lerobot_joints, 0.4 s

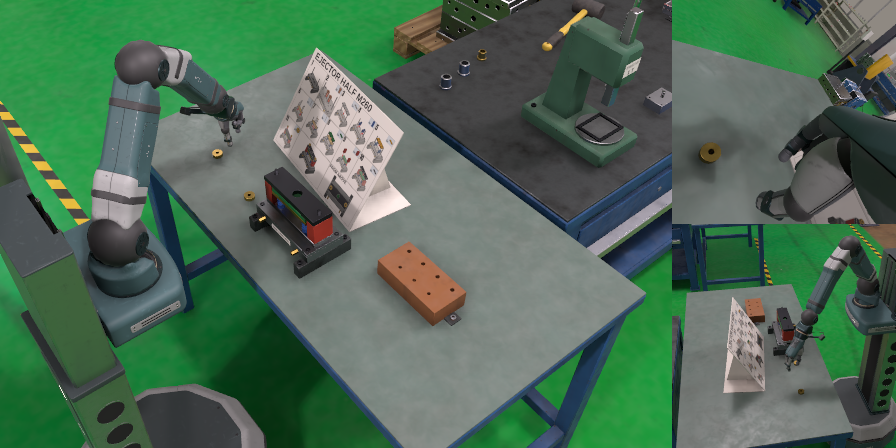R joints -35 32 110 1 -1, 523 342 112, 0 -1 -100, 81 58 0, 26, tips 15 19 125, 15 75 126, 6 43 74. Torso joints 644. Base. Camera -210 -1077 1411, 42 55 -72, 79 -61 -1
{"j1.pos": -34.9, "j2.pos": 32.1, "j3.pos": 109.5, "j4.pos": 1.5, "j5.pos": -0.7, "grip.pos": 27, "thumb_x.pos": 14.9, "thumb_y.pos": 18.6, "thumb_z.pos": 124.6, "index_x.pos": 15.1, "index_y.pos": 74.9, "index_z.pos": 125.6, "middle_x.pos": 6.4, "middle_y.pos": 43.5, "middle_z.pos": 74.3, "t1.pos": 644.1, "forward.pos": 0.0, "left.pos": 0.0, "turn_left.pos": 0.0}

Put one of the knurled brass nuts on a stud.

{"j1.pos": -41.2, "j2.pos": 40.5, "j3.pos": 104.0, "j4.pos": -1.4, "j5.pos": -0.1, "grip.pos": 27, "thumb_x.pos": 14.6, "thumb_y.pos": 18.1, "thumb_z.pos": 124.9, "index_x.pos": 14.9, "index_y.pos": 75.1, "index_z.pos": 125.7, "middle_x.pos": 6.3, "middle_y.pos": 43.5, "middle_z.pos": 74.8, "t1.pos": 644.2, "forward.pos": -0.2, "left.pos": 0.0, "turn_left.pos": 0.0}
